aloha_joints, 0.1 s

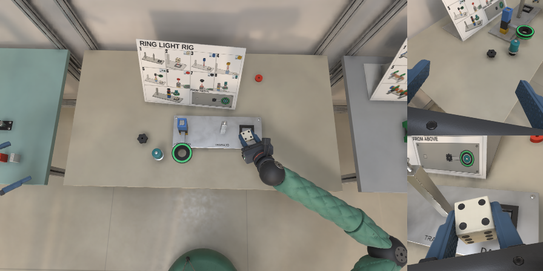R joints 73 50 -70 116 -137 58 50, 852 -142 109, 77 33 -54, 38 -92 -1, 39. L joints 31 70 12 102 110 -83 138, 680 595 341, 58 -65 -50, -81 -53 -24, 110. Torso joints 534. Base. Camera 587 29 1106, 25 0 -97, 4 -100 1
[0.548, 1.218, 0.201, 1.774, 1.917, -1.448, 2.400, 1.00, 1.279, 0.877, -1.225, 2.028, -2.391, 1.012, 0.864, 0.36, 0.534, 0.000, 0.000, 0.000]

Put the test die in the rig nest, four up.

[0.548, 1.218, 0.201, 1.775, 1.917, -1.448, 2.401, 1.00, 1.270, 0.830, -1.232, 2.002, -2.519, 1.139, 1.012, 0.27, 0.533, 0.000, 0.000, 0.000]
